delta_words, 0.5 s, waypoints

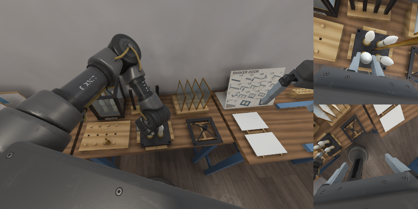R 392 269 215, 0 100 0, 97 0 -25, 110. L -50 611 314, -4 91 42, 100 1 8, 30. Base. Head 14 52. Camera 775, 0 79 62, 100 0 0

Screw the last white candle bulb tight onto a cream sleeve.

R left 1 away 1 L right 4 down 16 away 1 tipaway 0 close 5 B500500500
